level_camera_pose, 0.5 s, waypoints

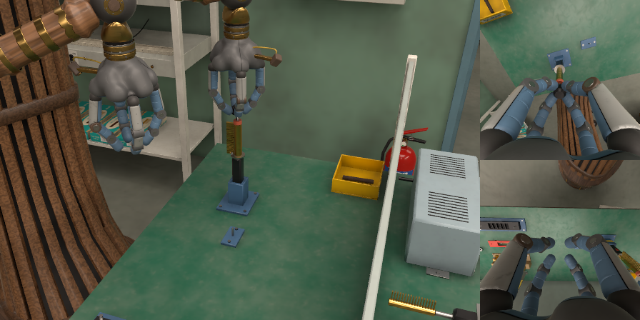R -228 475 901, 0 100 0, 90 0 44, 36, tips 0 -28 179, 27 0 179, 0 28 179, -28 0 179. L -10 502 1122, 0 100 0, 18 0 -98, 19, tips 0 18 178, 19 0 179, 0 -20 178, -19 -1 178. Camera 1550, 0 50 86, 100 1 0
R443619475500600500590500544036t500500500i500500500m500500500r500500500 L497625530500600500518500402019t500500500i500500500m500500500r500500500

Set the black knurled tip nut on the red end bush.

R443619476500600500590500544035i501500499m500500499 L498626531500600500518500402004t500482490i472500481m500526484r526500484
